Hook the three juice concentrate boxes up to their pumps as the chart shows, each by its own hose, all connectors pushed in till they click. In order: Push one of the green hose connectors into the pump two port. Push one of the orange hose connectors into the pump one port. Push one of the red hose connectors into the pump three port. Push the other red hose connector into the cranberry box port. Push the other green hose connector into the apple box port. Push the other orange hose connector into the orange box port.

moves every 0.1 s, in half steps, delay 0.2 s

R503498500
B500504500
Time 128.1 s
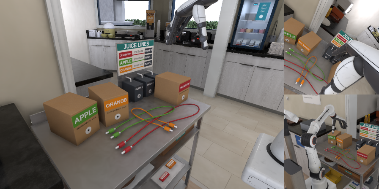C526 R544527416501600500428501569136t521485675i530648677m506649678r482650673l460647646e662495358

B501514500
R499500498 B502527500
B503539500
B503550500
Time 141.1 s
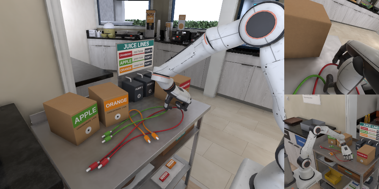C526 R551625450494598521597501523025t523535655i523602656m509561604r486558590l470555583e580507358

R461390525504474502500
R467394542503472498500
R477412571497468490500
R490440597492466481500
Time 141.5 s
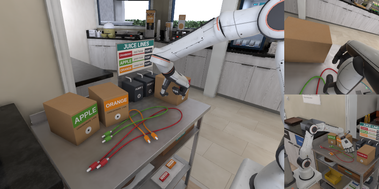C526 R543602454489597523592502538025t523534655i524599656m509561605r486557593l469555584e585502350

R497464619490468477500
R501482621491474479500
R499494621498480484500
R492500616503486490500
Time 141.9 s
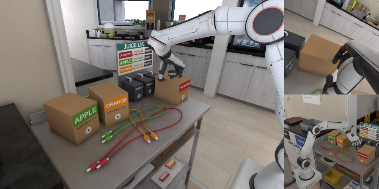C526 R539587476498599514579493561025t523534655i524599656m509561605r486557593l469555585e579510364

R490502610506490495500
R486504605510492500500
R487508597514494502500
R488512586514496502500
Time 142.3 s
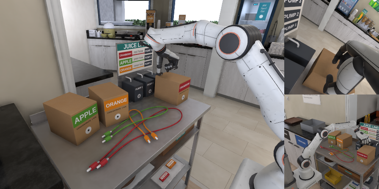C526 R538587501504599513571488569025t523534655i524599656m509561605r486557593l469555585e572527381

R492528565512498503500
R498544542510498503500
R500546520508498501500
R501540504
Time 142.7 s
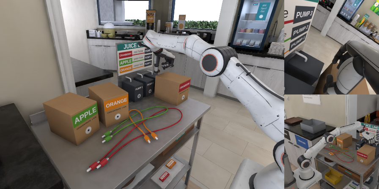C526 R535590516503598518570485570025t523534655i524599656m509561605r486557593l469555585e569540389

R500522497504500502500
hold
hold
hold
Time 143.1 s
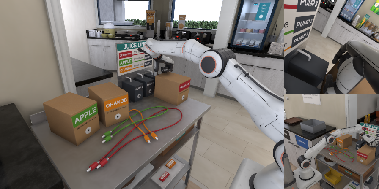C526 R535598519502598522569483570025t524534655i524599656m509561605r486557593l469555585e569540390

R508502491
R514500486
R521500481t498499499
R524502476t494499499
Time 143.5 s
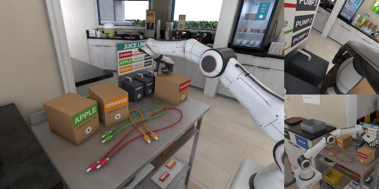C526 R536598518502598522570483570024t527534655i524599656m509561605r486557593l469555585e570537388

R535502467t492498499
R543502461t490498500
R551502458t489498500i498501501
R552504456t489499500i498502501
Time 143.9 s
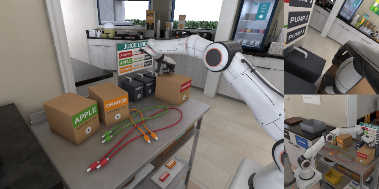C526 R539598514503598522569482570024t529534654i525598656m509561605r486557593l469555585e573529384

R554504455t488499500i497502501
R554504455t488500499i497503500
R557506455t488500499
R557506455
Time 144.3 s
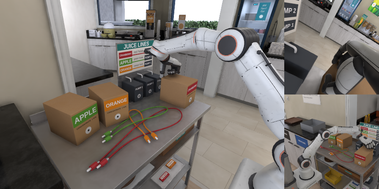C526 R546598507504597523569481570025t527533655i525598656m509561605r486557593l469555585e577521378

R554506455t490501499i498503501
R555506454
R555506454t491501500
R555506454
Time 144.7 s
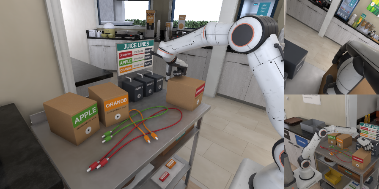C526 R556598499504597523569481570026t523533654i524599656m509561605r486557593l469555585e584511369

R554506455t492501500
R552506456i498502501
R546506461t493501499
R539506469t494501499
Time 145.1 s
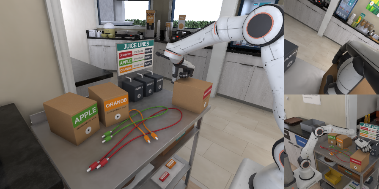C526 R563598492504597523569481570026t522533655i524599656m509561605r486557593l469555585e588507364

R527508479i498502501
Rt495501499
R512506493t496500500i498501501
Rt497500500
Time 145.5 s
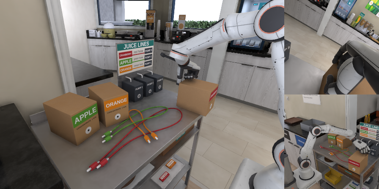C526 R569598487504597523569481570025t520534654i523600657m509561605r486557593l469555585e591504360

R508506497t501503500i500498500
R499504506t503506500i500495500
R488498514i501495500
R484478518t503504500i501494500
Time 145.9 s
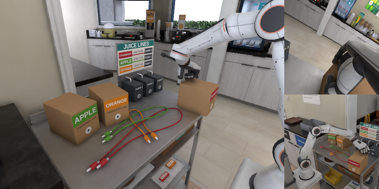C526 R569598487504597523569481570024t521535655i523600657m509561605r486557593l469555585e591504360

R479456512500498503500i501496500
R466460483500490500500
R448474454499482498500t500501500
R431496429498474497500t500501499i500495498m500500499r500500499l501501499
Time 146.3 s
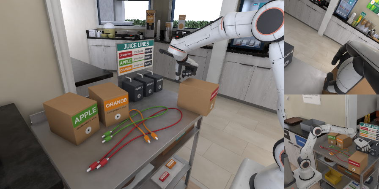C526 R563592489502598522567483572015t524541654i525593657m509561605r486557593l469555585e590504360

R426510419499468496500t500499500i500499499m499500500r500500501l501500500
R422520411499462496500t500501500i500498499r501500500
R424522410499458498500t500500501i500502501r500500501
R423524408501452502500
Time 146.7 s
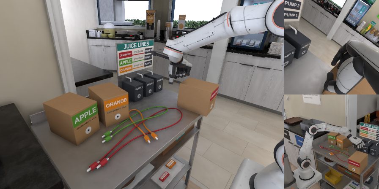C526 R547593472501598522548481585014t524541654i525591656m509561605r486557594l470555584e591500349

R425524411502450503500
R427524410501448507500
R428522412499448508500
R427522410497450510500
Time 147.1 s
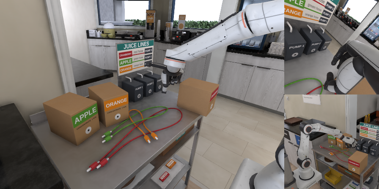C526 R532598456494597523519479596014t524541655i525592657m508561605r486557594l470555585e595497340

R425524411496450511500
R426526413496450511500
R428524415494452512500
R426524416491454512500
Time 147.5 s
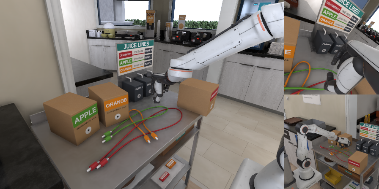C526 R513604434479597516480480596014t524541655i525592657m508561605r486557594l470555585e601495331

R424524417490454510500
R420526421490454510500
R416526426487456510500
R411528433487458510500
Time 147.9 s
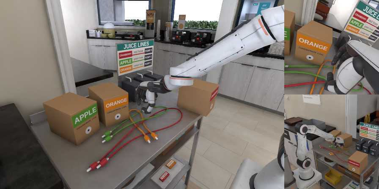C526 R498608417471596504453482586014t524541655i525592657m508561605r486557594l470555585e601495331

R409528437489460509500
R418532445489464509500
R430540453491470507500
R454542470494482505500
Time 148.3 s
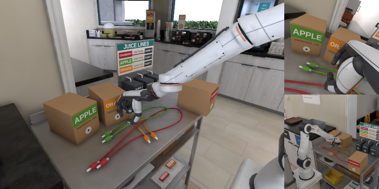C526 R479615401468594488430485570014t524541655i525592657m508561605r486557594l470555585e592497338

R478536485
R495518497
hold
hold
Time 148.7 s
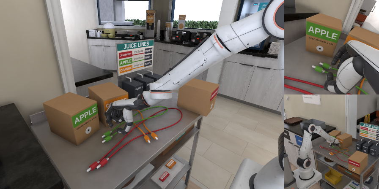C526 R470624395468593480423486562014t524541655i525592657m508561605r486557594l470555585e581502345

R503498500
R500500497
R486500483500498503500
R470504465498496501500
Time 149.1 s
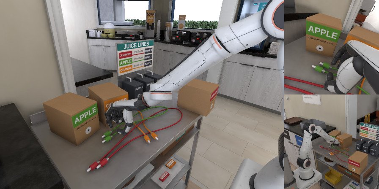C526 R470624395467593480423486562014t524541655i525592657m508561605r486557594l470555585e581502345

R460506455498496501500
R460510455497498502500
R468516459
R475520469
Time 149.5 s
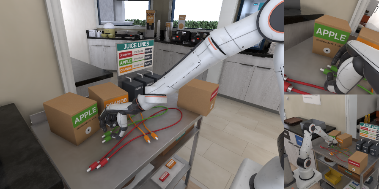C526 R463625388467592479422486561014t524541655i525592657m508561605r486557594l470555585e578502344

R490522487
R502522503501500502500
R513514513
R517506515
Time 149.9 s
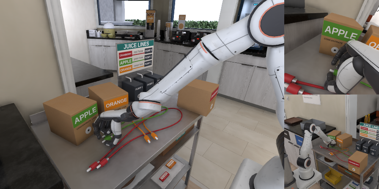C526 R459630383467592478422486561014t524541655i525592657m508561605r486557594l470555585e573505344

R519506518
R519506518t496500500
R519506518t495500500
R518506516i499500500
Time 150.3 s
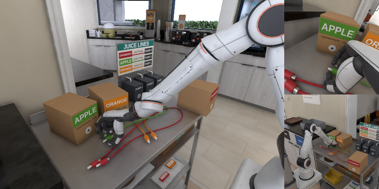C526 R461631385467592478422486561014t528542655i525592657m508561605r486557594l470555585e573505345

Rt494499500
R507506505t493499500
Rt493499500
Rt493499500
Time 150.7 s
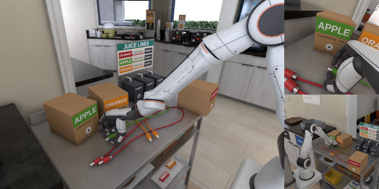C526 R463631388467592478422487561014t527542654i524592657m508561605r486557594l470555585e574505346

Rt493499500
hold
Rt493499500
hold
R506504501498498501500
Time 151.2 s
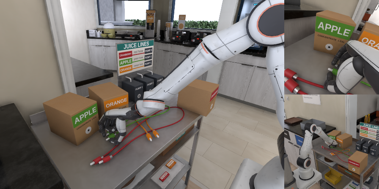C526 R463631388467592478422487561014t525542654i524592657m508561605r486557594l470555585e574505346

R504500499494498499500
R506500498493498498500
R506502498493500495500
R506504498492500493500t498499501
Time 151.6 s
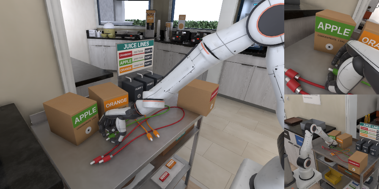C526 R463631387469592475422490562014t521542654i524592657m508561605r486557594l470555585e574505346

R506504498492500493500t500498501
R509504495495500494500t501498501
R514506492495498494500t502499500
R519506485495494494500t503500500
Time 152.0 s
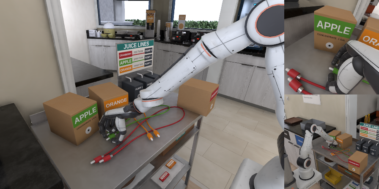C526 R464631387473592471422497563015t520541655i524592657m508561605r486557594l470555585e574505347

R522508483495492497500t503501500
R522508480496490498500
R521510481496490498500
R516510485493492498500i500499499
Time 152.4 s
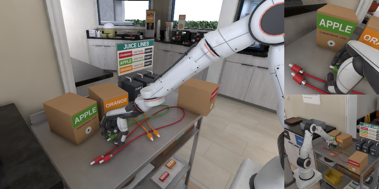C526 R467631384477592469419500559015t523541655i524592657m508561605r486557594l470555585e575504346

R511510491493494498500
R507510492
hold
R503510495496498498500
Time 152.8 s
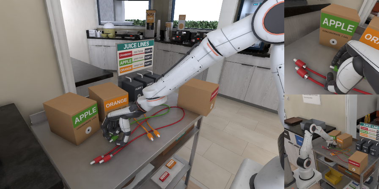C526 R469631383479592468417500556014t524541655i524592656m508561605r486557594l470555585e577504346

hold
hold
R502492496r500501500
R506476501498500501500
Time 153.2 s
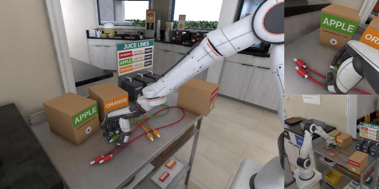C526 R469631383479592468417501555014t524541655i524592656m508561605r486557594l470555585e577504346

R512468519501504504500
R520470535502506506500
R523482545502508506500
R527492550503510508500
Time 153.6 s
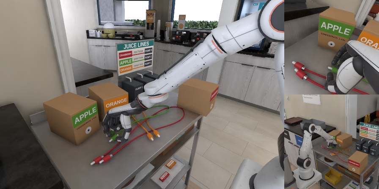C526 R471626386476592469418498557014t524541655i524592656m508561605r486558594l470555585e580502345

R527496550503510508500
R523496543504508505500
R514498524
R506500508
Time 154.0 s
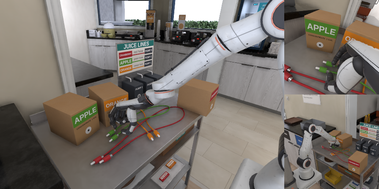C526 R475624396470591473422493562014t524541655i524592656m508561605r486558594l470555585e582501346

hold
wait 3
R503498498
hold
hold
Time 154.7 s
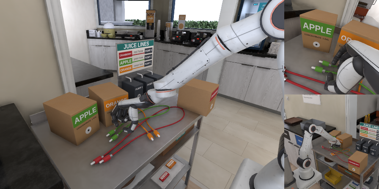C526 R476624398470592474423493563014t524541655i524592656m508561605r486558594l470555585e583502347

hold
R489500483500492497500t501501499
R477502465501484494500t501504498i501497499m501500498r500500498l500501498
R471504457501482494500t501501499i500499500m500501500r500499500l500501500
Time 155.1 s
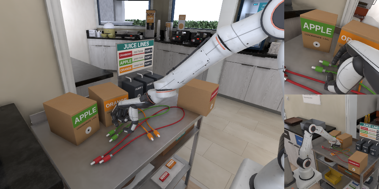C526 R476624396471592473421493561014t524542655i524592656m508561605r486558594l470555585e582502347

R471506460502482496500t500504499i500496499m500500498r500500498l500500498
R481514472502486496500t500500501i500500501m500500502r500500501l500500501
R490522485t500501500i500498500m500500501r500500499l501500500
R499522493t500499501i500500501r500500501l501500501
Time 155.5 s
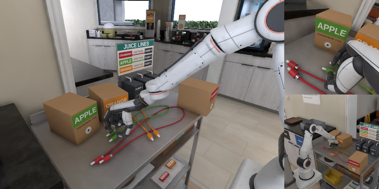C526 R470627388479593471414496551009t525545654i525589656m509561604r486557593l469556583e578503347

R503516498
R503508500r500500501
hold
Ri499501500
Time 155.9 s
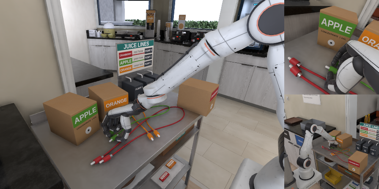C526 R469631387479593471414496550010t524544655i525589656m509561605r486557594l470556584e576504348

hold
Rt500503500i500498501
Rt500505500i500496501
hold
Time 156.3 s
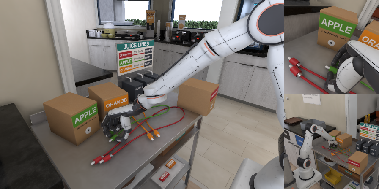C526 R469631387479593471414496550009t524545655i525589656m509561605r486557594l470556584e576504348

Rt500503500i500495500
Rt500502500i501495500
Rt500502500
Rt500501499i500498499r500500499
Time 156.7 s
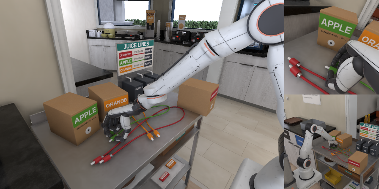C526 R469630388479593471414496550003t525549655i525584657m509561605r486557594l470556584e576504348

Rt500502498i500498498m500500498r500500498l500500498
Rt500504498i500496498m500500496r500501496l500500497
Rl500501497
Rt500505498m500500496r500501497l500501498
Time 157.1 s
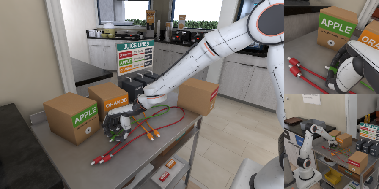C526 R469631388479593471414496550003t524548655i526583656m509562603r486557592l470556583e576504348

Rt501506498i501495499r500500497l500501498
Rt501507497i501495498m500501497l501500498
hold
Rt501508497i501493497m500500498r499501498l501500498
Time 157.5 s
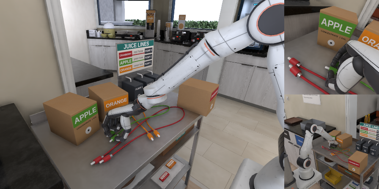C526 R469631388479593471414496550002t524549655i526583657m509562599r486558588l470557579e576504348

R503498498
R506492495499498498500t501509496i501492496m500500498r500501498l500501498
R514482489500496500500
R525474483498496501500t501510496i501491496m500501497r500501497l500501498
R536474472498494501500t501507497i501493497m500500496r500501496l500501497
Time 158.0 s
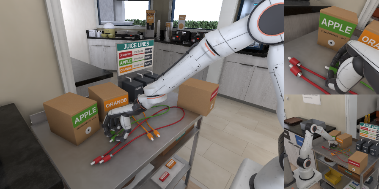C526 R470630387479593470413497549002t524549655i526583657m509562597r486559586l470557577e578504347

R546482461498492501500t501508496m500500496
R552490456498490501500t502510496i502491496m500501496r499501497l500501497
R555498457498488501500t502511495i502490495m500501497r499501497
R552506456500488500500t502513494i502488494r499502498
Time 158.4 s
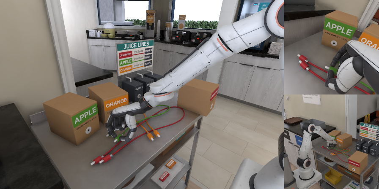C526 R477625381479593469411496546003t524549655i525583657m509563593r486559582l469558575e583500343

R546512461500490500500
R535518470497492500500t502515493i503486493
R527520479497494500500
R520520484t502514494i502488494m500501499r500500499
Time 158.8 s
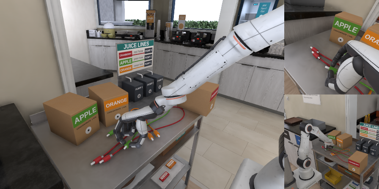C526 R488627371481593468408494539003t525549655i525583657m509564590r485561580l469559573e590497338

R516514488t501509496i500492496l500500499
R509508493497498500500t501508497i500493497
Rt501508496
R503502500500498500500t501509496l501500500
